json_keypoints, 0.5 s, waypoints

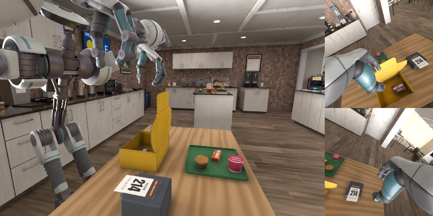R 708 -260 421, 0 0 -100, 100 0 0, 57, tips 21 19 153, 30 97 155, 6 97 154. L 581 59 364, -9 -18 -98, -96 -24 13, 46, tips 21 -25 153, 30 -91 154, 6 -91 154. Base. Camera 1006 -537 379, -50 85 -19, 86 51 0
{"right": {"points": [708.2, -260.2, 541.0, 669.4, -260.2, 421.0, 746.7, -260.1, 420.9], "thumb": [21.3, 19.3, 153.1], "index": [29.7, 97.2, 154.7], "middle": [6.0, 96.7, 154.2]}, "left": {"points": [591.8, 80.5, 481.9, 549.5, 50.9, 368.6, 612.9, 66.7, 360.0], "thumb": [21.4, -25.1, 153.1], "index": [29.9, -91.2, 154.5], "middle": [5.5, -91.5, 154.4]}, "base": [0.0, 0.0, 0.000]}

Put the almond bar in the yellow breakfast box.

{"right": {"points": [709.1, -259.7, 541.0, 670.2, -259.9, 421.0, 747.6, -259.8, 420.9], "thumb": [21.5, 19.0, 153.2], "index": [29.7, 96.5, 154.8], "middle": [5.9, 96.4, 154.1]}, "left": {"points": [711.2, 145.5, 476.3, 672.3, 125.6, 359.7, 737.4, 136.9, 354.9], "thumb": [21.4, -25.1, 153.0], "index": [29.9, -91.5, 154.7], "middle": [5.5, -91.4, 154.4]}, "base": [0.0, -0.1, 0.000]}
